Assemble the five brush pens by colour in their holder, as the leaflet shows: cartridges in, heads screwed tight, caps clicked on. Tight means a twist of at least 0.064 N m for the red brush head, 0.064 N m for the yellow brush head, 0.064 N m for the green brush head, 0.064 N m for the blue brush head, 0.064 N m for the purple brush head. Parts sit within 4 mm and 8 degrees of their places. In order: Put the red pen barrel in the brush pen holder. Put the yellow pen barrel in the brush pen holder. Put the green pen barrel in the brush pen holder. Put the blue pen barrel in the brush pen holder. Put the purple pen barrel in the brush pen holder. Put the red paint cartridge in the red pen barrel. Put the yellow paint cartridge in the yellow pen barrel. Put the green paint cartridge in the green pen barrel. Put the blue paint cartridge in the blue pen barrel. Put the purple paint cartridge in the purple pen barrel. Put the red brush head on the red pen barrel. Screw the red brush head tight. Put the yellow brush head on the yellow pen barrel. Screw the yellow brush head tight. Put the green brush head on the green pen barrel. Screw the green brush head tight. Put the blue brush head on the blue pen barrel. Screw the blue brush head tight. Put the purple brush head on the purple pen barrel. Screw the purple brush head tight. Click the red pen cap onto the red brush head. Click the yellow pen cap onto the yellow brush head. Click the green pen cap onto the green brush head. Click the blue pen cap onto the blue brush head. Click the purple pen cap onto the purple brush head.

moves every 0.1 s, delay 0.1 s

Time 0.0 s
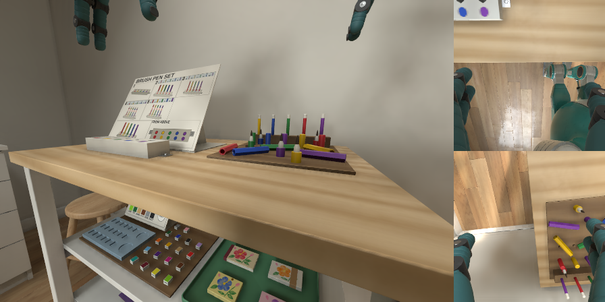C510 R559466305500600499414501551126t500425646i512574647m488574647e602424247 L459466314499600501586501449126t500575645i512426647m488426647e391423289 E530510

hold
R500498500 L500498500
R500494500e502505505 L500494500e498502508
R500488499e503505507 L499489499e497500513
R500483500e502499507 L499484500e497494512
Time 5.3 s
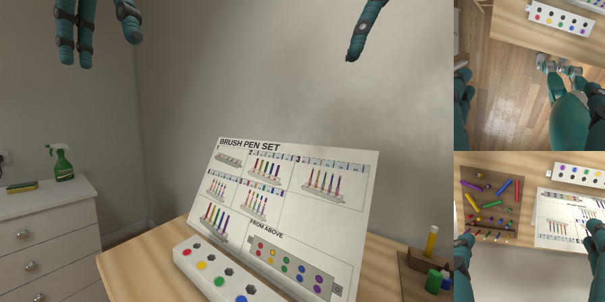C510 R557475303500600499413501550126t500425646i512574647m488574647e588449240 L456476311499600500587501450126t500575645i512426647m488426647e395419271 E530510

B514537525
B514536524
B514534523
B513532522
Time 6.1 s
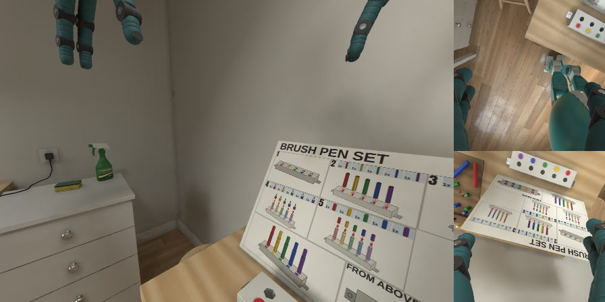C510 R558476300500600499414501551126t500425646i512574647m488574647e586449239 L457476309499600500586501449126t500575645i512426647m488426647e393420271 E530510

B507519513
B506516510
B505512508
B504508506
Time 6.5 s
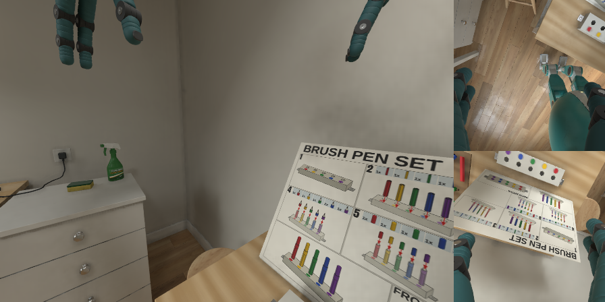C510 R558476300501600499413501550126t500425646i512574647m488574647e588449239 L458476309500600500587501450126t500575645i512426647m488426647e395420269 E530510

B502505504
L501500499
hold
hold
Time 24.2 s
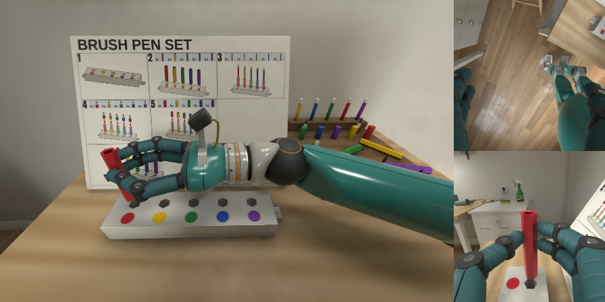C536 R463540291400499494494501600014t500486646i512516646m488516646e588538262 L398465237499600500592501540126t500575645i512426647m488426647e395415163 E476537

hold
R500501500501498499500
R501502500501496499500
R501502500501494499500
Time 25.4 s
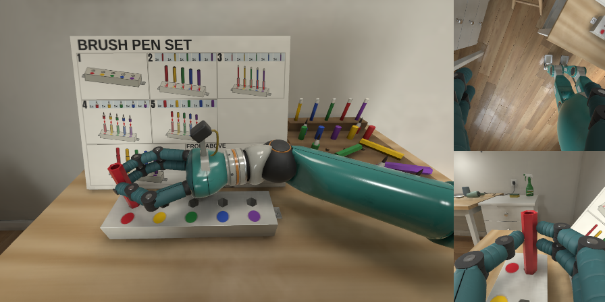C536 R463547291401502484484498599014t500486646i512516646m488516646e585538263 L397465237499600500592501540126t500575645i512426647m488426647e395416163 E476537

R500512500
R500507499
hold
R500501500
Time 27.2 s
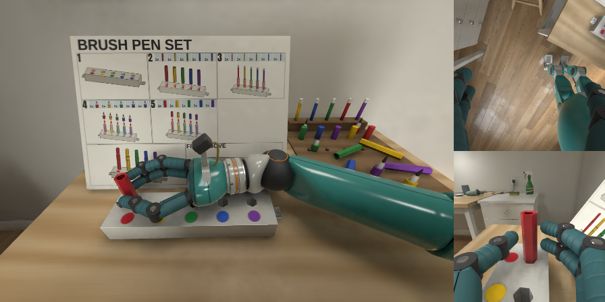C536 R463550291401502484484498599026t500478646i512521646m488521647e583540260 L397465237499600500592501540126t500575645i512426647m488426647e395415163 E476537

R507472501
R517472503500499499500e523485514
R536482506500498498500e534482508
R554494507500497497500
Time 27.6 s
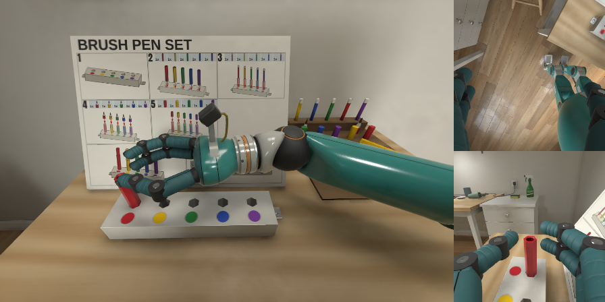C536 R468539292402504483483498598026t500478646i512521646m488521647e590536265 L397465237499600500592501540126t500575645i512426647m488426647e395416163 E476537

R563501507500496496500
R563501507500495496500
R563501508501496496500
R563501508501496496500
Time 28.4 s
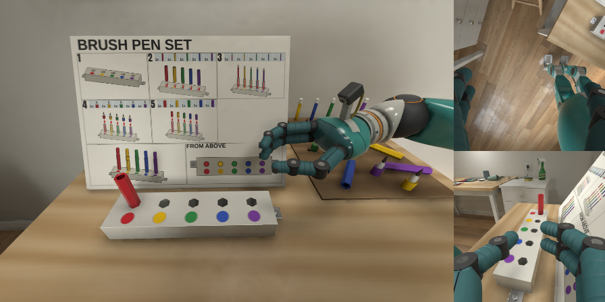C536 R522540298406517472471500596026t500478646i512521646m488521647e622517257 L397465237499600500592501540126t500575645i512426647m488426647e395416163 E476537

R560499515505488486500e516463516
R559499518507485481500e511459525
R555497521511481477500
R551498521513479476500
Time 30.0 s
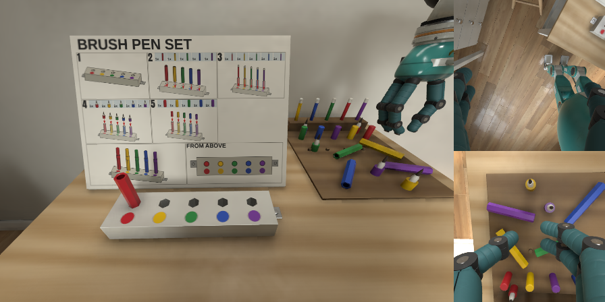C536 R596541326507597479401504487026t500478646i512521646m488521647e630475276 L397465237499600500592501540126t500575645i512426647m488426647e395416163 E476537

R527504513514468504500e513469481
R526507512513469505500
R518516507508478504500
R509518505505489502500
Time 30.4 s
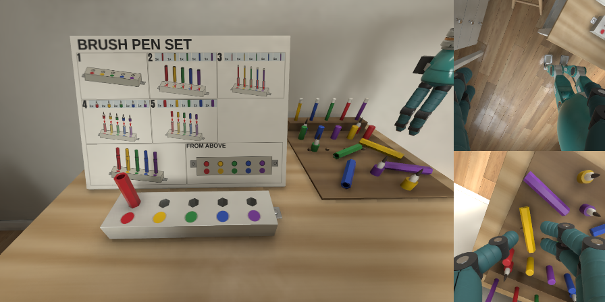C536 R607544331506600500416505445026t500478646i512521646m488521647e635464268 L397465237499600500592501540126t500575645i512426647m488426647e395416163 E476537

R503514502
hold
hold
hold
R500511499499500500500
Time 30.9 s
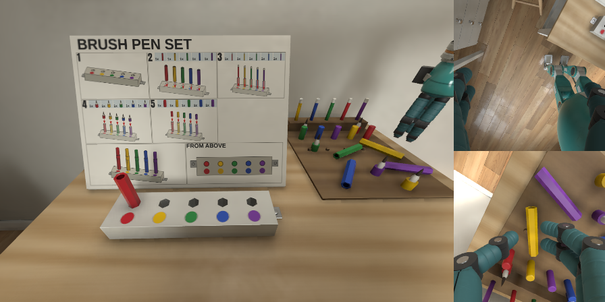C536 R608548332504600503419506441026t500478646i512521646m488521647e636465266 L397465237499600500592501540126t500575645i512426647m488426647e395416163 E476537

R500522499
R500529499499500501500
R500528500
R500522500
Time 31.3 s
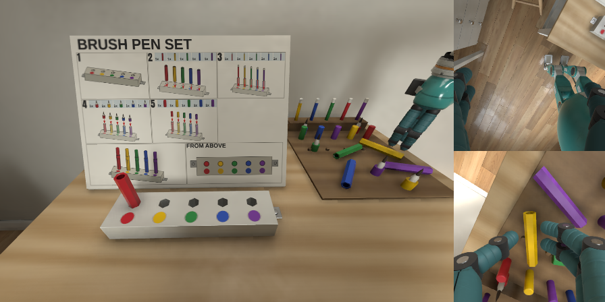C536 R608554332504600502419505441026t500478646i512521646m488521647e636471267 L397465237499600500592501540126t500575645i512426647m488426647e395416163 E476537

R500514500
R500507500
hold
hold
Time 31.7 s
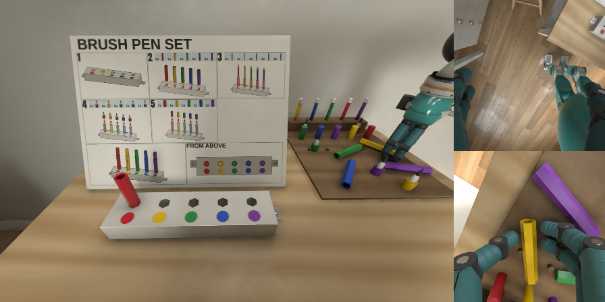C536 R608563331504600502419504441026t500478646i512521646m488521647e635477267 L397465237499600500592501540126t500575645i512426647m488426647e395416163 E476537

R500501500t500505499i500497500m500496500
R500502500t500506499i500496500m500495500
Rt500506500i500496500
Rt500504500i500496500m500495500
Rt500504500i500496500m500495500
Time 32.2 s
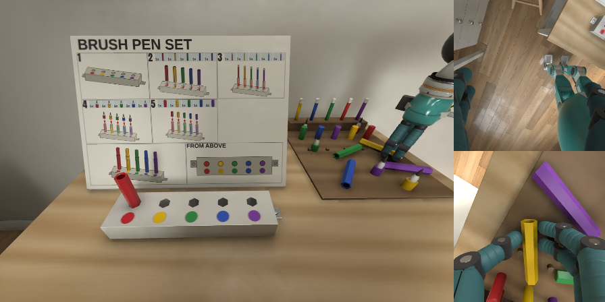C536 R608563332503600502419504441018t500483645i512518646m488518646e635477267 L397465237499600500592501540126t500575645i512426647m488426647e395416163 E476537

Rt500501500i500501500m500499500
Rt500504498i500498499m500498499
Rt500505498i500497499m500497499
Rt500505498i500496499m500496499
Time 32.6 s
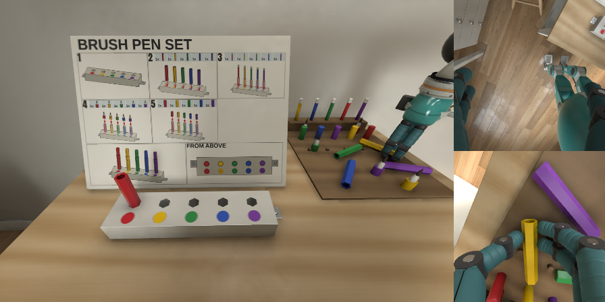C536 R608563332503600502419504441015t500485646i512517646m488516647e635477267 L397465237499600500592501540126t500575645i512426647m488426647e395416163 E476537

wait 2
R501500500
R501494500
R499484499499501499500
R493471497498506498500
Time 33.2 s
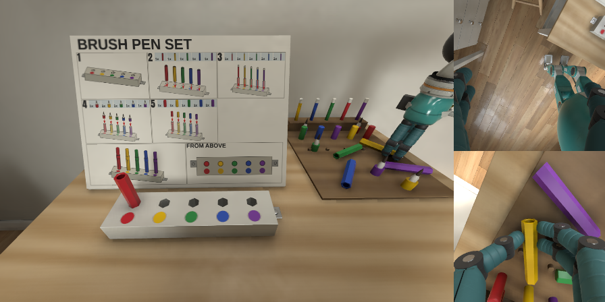C536 R608562332504600502419504441014t500485645i512516646m488516647e635476267 L398465237499600500592501540126t500575645i512426647m488426647e395416163 E476537

R485463494495512497500
R474468490490521496500
R464479486486529495500
R460487484484532496500
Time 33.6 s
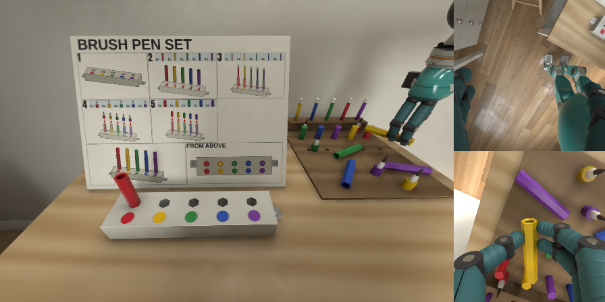C536 R604550330507600496413504452014t500485645i512516646m488516647e634471270 L398465237499600500592501540126t500575645i512426647m488426647e395416163 E476537

R460490484483533497500
R462491484483533499500
R462491484483533501500e486511514
R463491483483533503500e491503509
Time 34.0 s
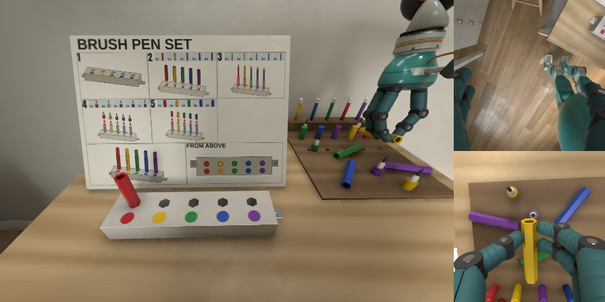C536 R585544321502594467400503502014t500485645i512516646m488516647e626481279 L397465237499600500592501540126t500575645i512426647m488426647e395415163 E476537

R463491483483532506500e496505503
R464492484483532509500e500509497
R465494483482531511500e505511491
R465494484483530513500
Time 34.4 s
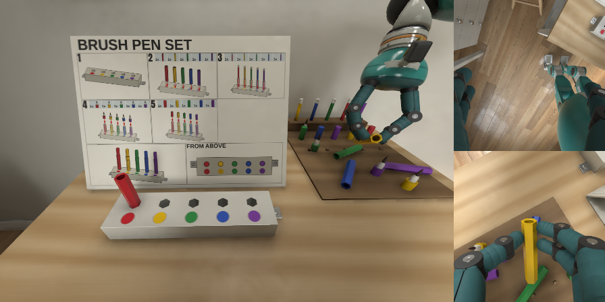C536 R568540314475583450412503548014t500485645i512516646m488516647e624484281 L397465237499600500592501540126t500575645i512426647m488426647e395415163 E476537

R465497483483529516500e512519479
R464496483484528519500e514523472
R462497482486527521500
R455496482489525522500
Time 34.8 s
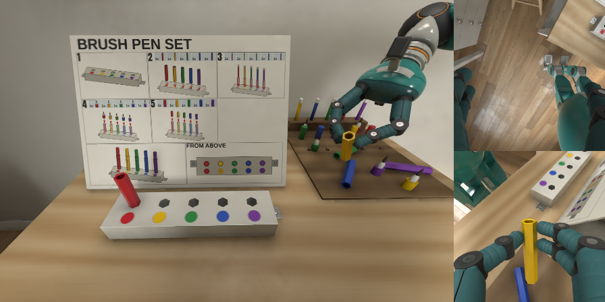C536 R552537307437560451440502580014t500485645i512516646m488516647e628491273 L397465237499600500592501540126t500575645i512426647m488426647e395416163 E476537

R447497481491523521500
R440497483493518518500
R437498486496513514500e485535490
R435498488498510511500
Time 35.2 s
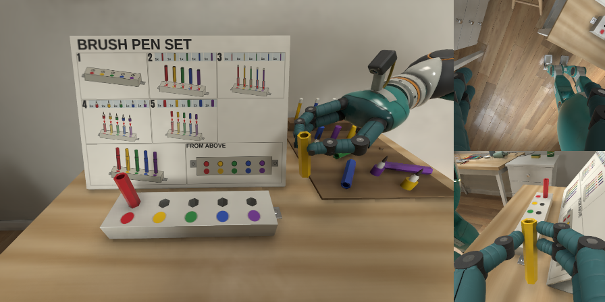C536 R529535300410531470468501595014t500485645i512516646m488516647e629505261 L398465237499600500592501540126t500575645i512426647m488426647e395416163 E476537

R434498488498509510500
R434498488499509510500
R435498487500509510500
R437499488500509510500e462531502
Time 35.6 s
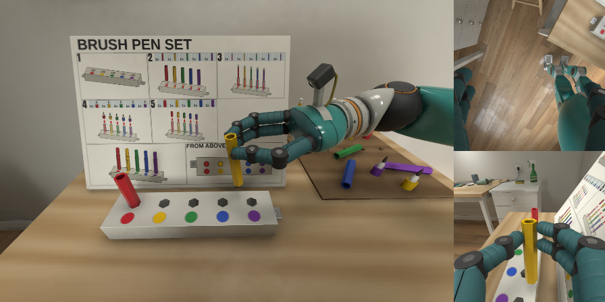C536 R504533296403517480480502598014t500485645i512516646m488516647e618520261 L397465237499600500592501540126t500575645i512426647m488426647e395415163 E476537

R441501489500508509500e461529500
R460509492501505506500e468524494
R478516494501503503500e479518490
R492513497e490509492
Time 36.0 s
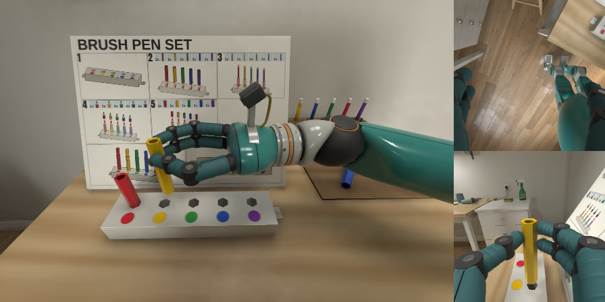C536 R479533291400502492492501600014t500485645i512516646m488516647e602532261 L397465237499600500592501540126t500575645i512426647m488426647e395415163 E476537

R498505499e497503497
Re500499501
hold
hold
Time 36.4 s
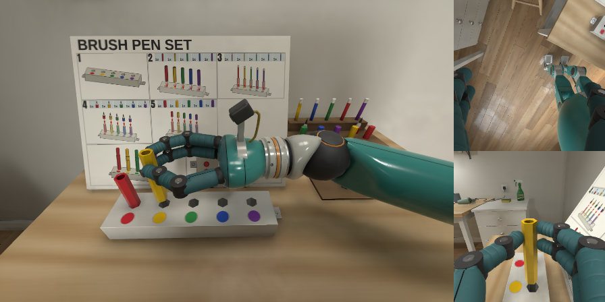C536 R476537291400501494494500600014t500485645i512516646m488516647e599535259 L398465237499600500592501540126t500575645i512426647m488426647e395416163 E476537

R500502501501497500500
R500504501502495501500
R500505501502496501500
R500506500501497500500
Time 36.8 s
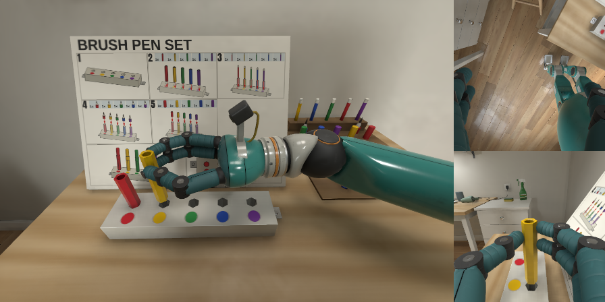C536 R476538291400501490490499599014t500485645i512516646m488516647e598535259 L397465237499600500592501540126t500575645i512426647m488426647e395415163 E476537

R500508500
R500510500
R500513500
R500515500
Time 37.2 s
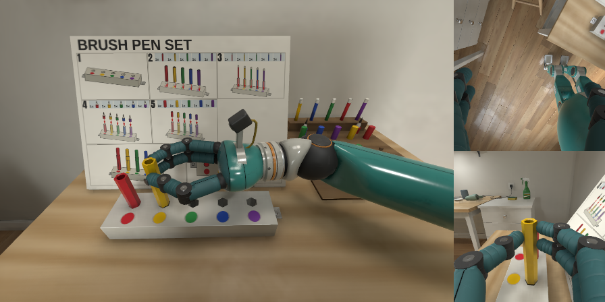C536 R476541291401501487487498599014t500485645i512516646m488516647e596536258 L397465237499600500592501540126t500575645i512426647m488426647e395415163 E476537

R500516500
R500513500
R500507500
hold
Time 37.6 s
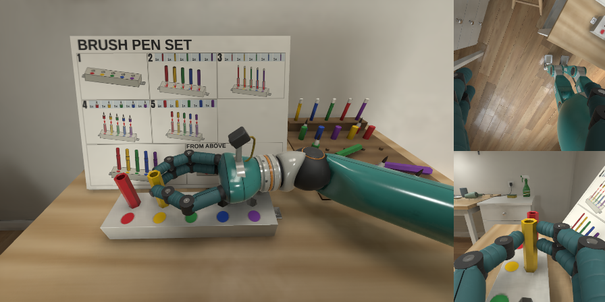C536 R476547291401501487487498599014t500485645i512516646m488516647e594538255 L397465237499600500592501540126t500575645i512426647m488426647e395415163 E476537

R500500500
hold
Rt500503499i500498499
Rt500501500i500499500m500499500
Rt500499500i500501500m500501500
Rt500498500i500502500m500502500
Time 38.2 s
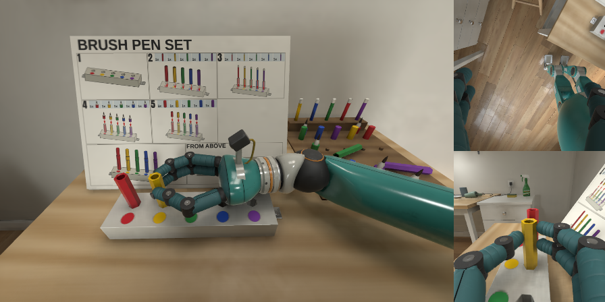C536 R476548291401501487487498599014t500485645i512516646m488516647e594539255 L397465237499600500592501540126t500575645i512426647m488426647e395415163 E476537

Rt500497500i500504500m500504500
Rt500497500
Rt500496500i500501500
hold
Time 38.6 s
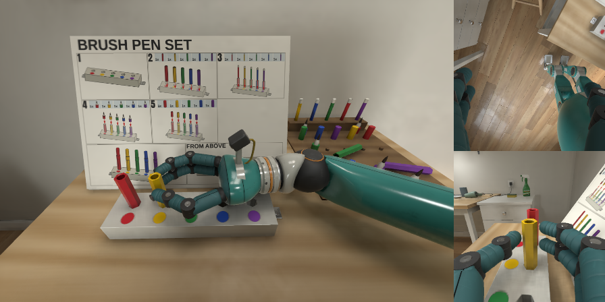C536 R476548291401501487487498599021t500482646i512520646m488519647e594539255 L397465237499600500592501540126t500575645i512426647m488426647e395415163 E476537

R502500500
R512498502
R523494503
R533483505500500499500e530485501
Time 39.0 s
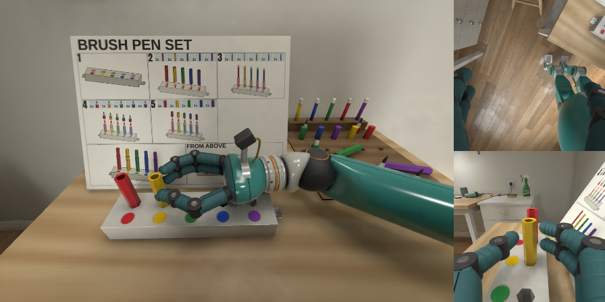C536 R479547291401501488488498599024t500479646i512520646m488520647e596538255 L397465237499600500592501540126t500575645i512426647m488426647e395415163 E476537

R540475506500499497500
R550481509501498493500
R558492511501497490500i500501500
R561499512501497488500
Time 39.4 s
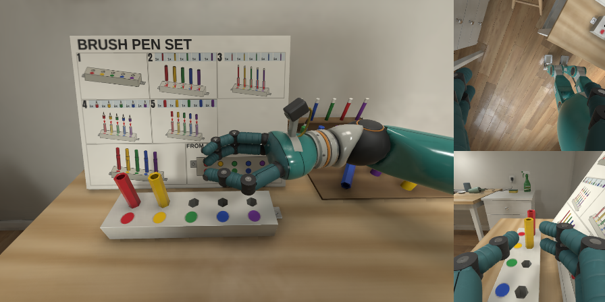C536 R498540294401509486486498599024t500479646i512520646m488520647e611529255 L397465237499600500592501540126t500575645i512426647m488426647e395416163 E476537

R562501513502497487500e537460501
R562501513502496487500e533458501
R561501514502495486500
R560501517503493482500
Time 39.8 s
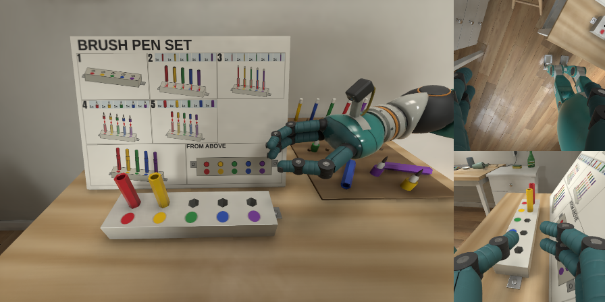C536 R525541300406528482481499598024t500479646i512520646m488520647e627512255 L397465237499600500592501540126t500575645i512426647m488426647e395415163 E476537

R558501520504491478500
R555500523506488474500
R551500526508486471500
R544500528510488469500
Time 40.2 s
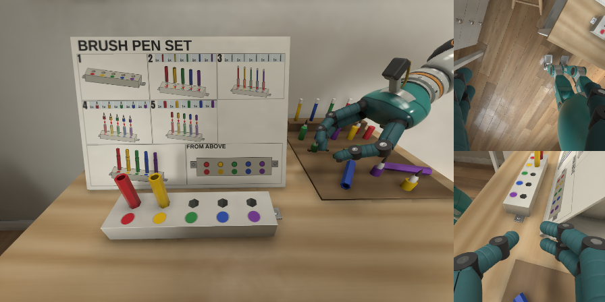C536 R547542307421555474469501595024t500479646i512520646m488520647e634493261 L397465237499600500592501540126t500575645i512426647m488426647e395415163 E476537

R537499529512491468500
R530499530513494467500
R525499530514497467500
R522501530515498467500
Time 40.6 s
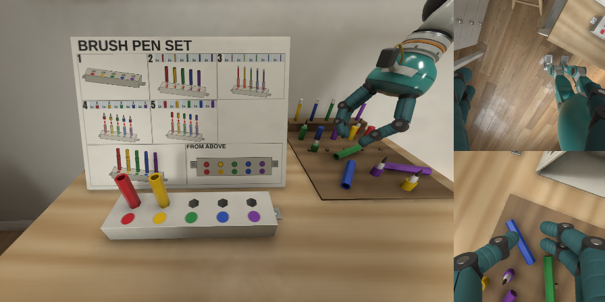C536 R565543319459588476456504590024t500479646i512520646m488520647e632478272 L397465237499600500592501540126t500575645i512426647m488426647e395415163 E476537

R518505529514499469500
R511512520510500479500
R505518509505500490500
R502514502
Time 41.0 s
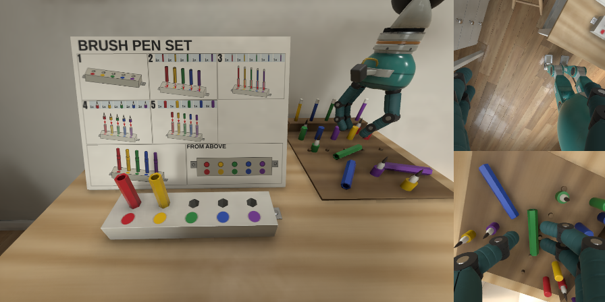C536 R575546331501600494457505590024t500479646i512520646m488520647e626477280 L397465237499600500592501540126t500575645i512426647m488426647e395415163 E476537

R500505501501500499500
R499501500
hold
hold
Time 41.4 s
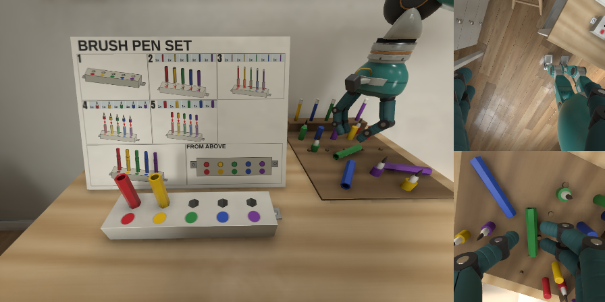C536 R575549331502600496457505590024t500479646i512520646m488520647e625479281 L397465237499600500592501540126t500575645i512426647m488426647e395415163 E476537

hold
R500512500499500500500
R500524500
R500530500
R500528500
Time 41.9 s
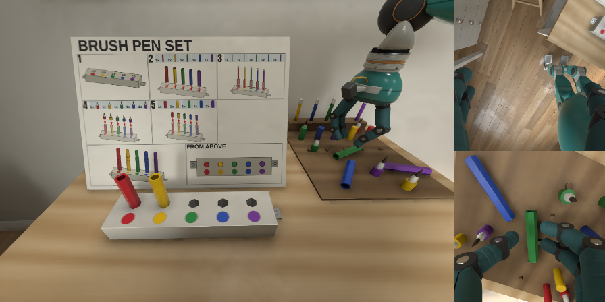C536 R575552331502600495457506590024t500479646i512520646m488520647e624482281 L397465237499600500592501540126t500575645i512426647m488426647e395415163 E476537

R500521500
R500514499
R500506500
R500502500
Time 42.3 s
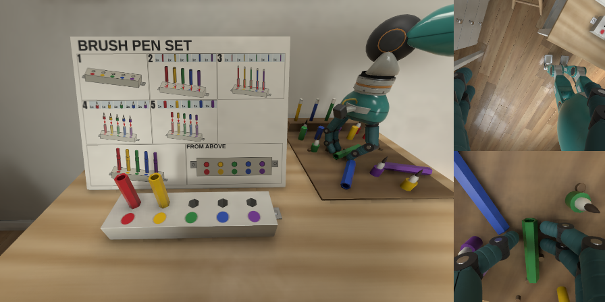C536 R575563331502600495457506590024t500479646i512520646m488520647e623487281 L397465237499600500592501540126t500575645i512426647m488426647e395415163 E476537

hold
hold
Rt500505500i500496500m500495500
R500502500
Rt500505500i500496500
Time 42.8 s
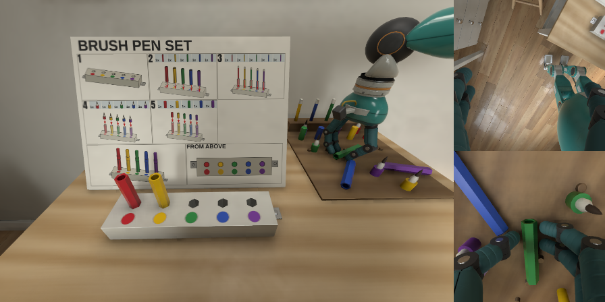C536 R575563332502600495457505590020t500481646i512519646m488518646e623487281 L397465237499600500592501540126t500575645i512426647m488426647e395415163 E476537

Rt500505500i500496500m500495500
Rt500500499i500496500m500500501
Rt500502499i500499500m500499500
Rt500505498i500498499m500497499
Rt500507498i500498499
